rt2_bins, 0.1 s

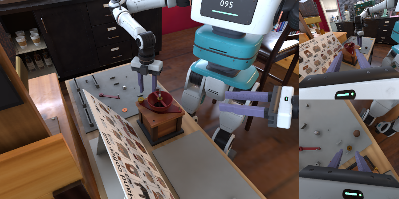R 372 -209 856, 0 -1 -100, -31 95 -1, 51. L 435 163 1037, 13 -95 -29, -99 -13 -1, 54. Base. Camera 933 272 1455, -57 -48 -66, -62 78 -3

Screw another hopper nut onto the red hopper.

0 127 128 127 128 128 135 152 128 128 128 128 128 128 147 128 128 128
